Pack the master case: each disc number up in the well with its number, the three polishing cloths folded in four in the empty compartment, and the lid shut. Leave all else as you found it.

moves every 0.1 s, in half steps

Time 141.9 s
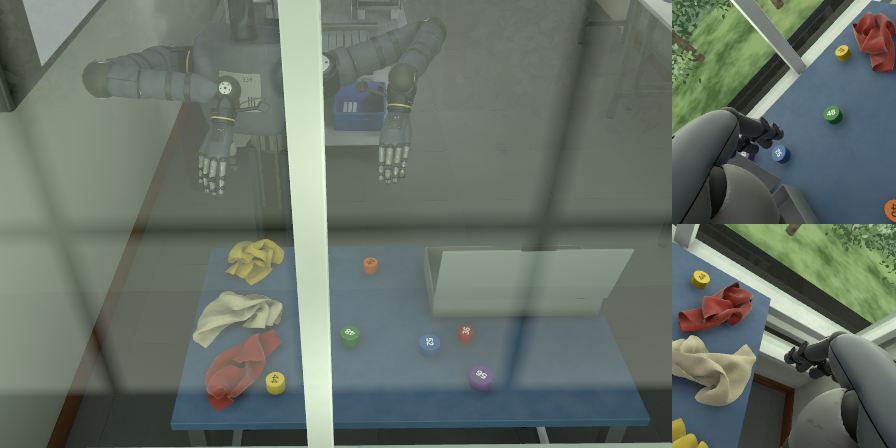C537 R428736609500600500477500403096t515488623i521606624m504606625r487607622l472604602e353680639 L530729611500600500523500597096t515512623i521394624m504394625r487393622l472396602e565682709

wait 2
Ri501500500r500489501l500498501
Ri502500500m501500500r500458494l502476507
Ri502500500m502500500r502437467l506446496
Rm502500500r503449447l507439468
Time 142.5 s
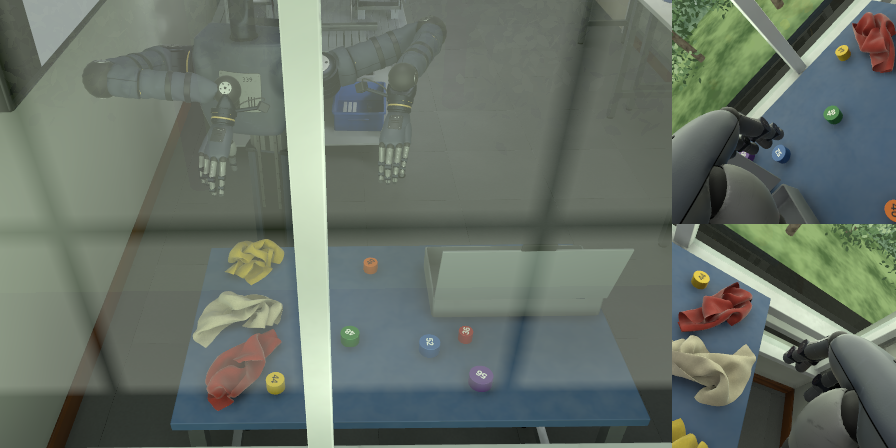C537 R428736609500600500477500403096t515488623i523605624m505606625r488563613l474577609e353680639 L530729611500600500523500597096t515512623i521394624m504394625r487393622l472396602e565682709

Rr502477457l505461455
Rl501489465
Rr500500496l500500486
Rr500500498l501500497
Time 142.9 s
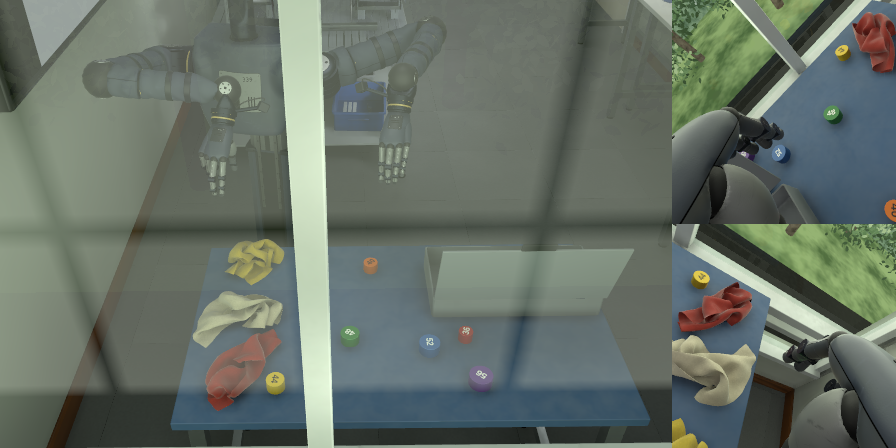C537 R428736609500600500477500403096t515488623i523606624m506606625r490540571l478538563e353680639 L530729611500600500523500597096t515512623i521394624m504394625r487393622l472396602e565682709

Rr500500498l501500498
Rr500500498 Li501500500r500511501l500502501
Rr500500498l500500498 Li502500500m501500500r500542494l502524507
Rr500500498 Li502500500m502500500r502563467l506554496
Rl500500499 Lr503551448l507561468
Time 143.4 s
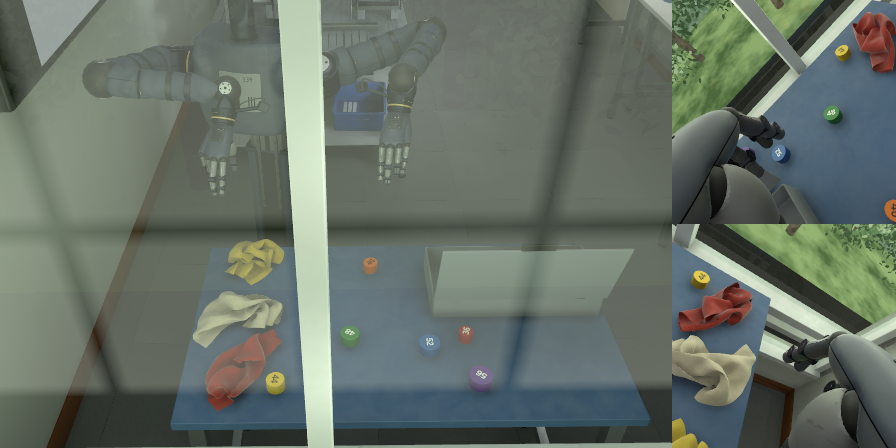C537 R428736609500600500477500403096t515488623i523606624m506606625r490539568l479538561e353680639 L530730611500600500523500597096t515512623i523395624m505394625r488437613l474423609e565682709

Rl500501499 Ll505539455
Rr500501499 Ll501511465
Ll500500486
Rt500501500i501498501m500499500 Lt500499500i501502501m500501500r500499495l500499493
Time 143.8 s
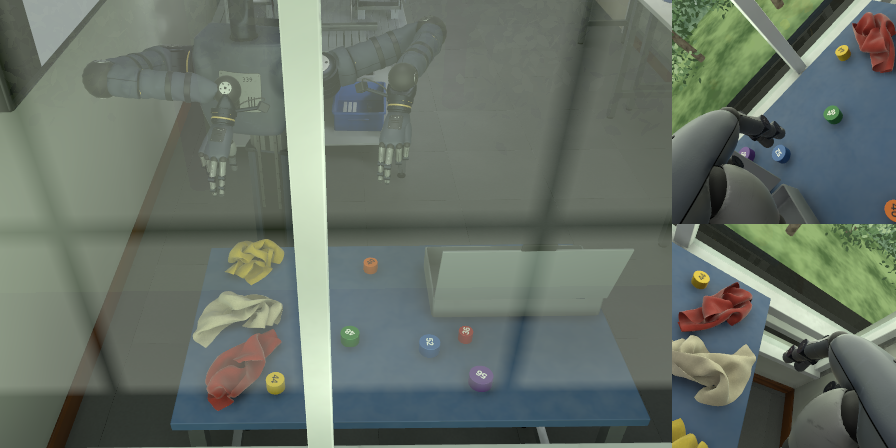C537 R428736609500600500477500403096t515488623i523606624m506606625r490540566l479539560e353680639 L530729611500600500523500597096t515512623i523394624m506394625r490461571l478462563e565682709

R505506503500498500500t500505501i500493501m500495500 L498506501500498500500t500491501i500512501m500509500
R512514505500496500500i500493501 L496516501500496500500t500489501i500514501m500512500
R521526508500494500500t500506501m500495500 L497528503500494500500t500486501i500512500m500512500
R529536512500490500500t500503501i500501500m500499500 L495538504500492500500t500494501i500499500m500502500
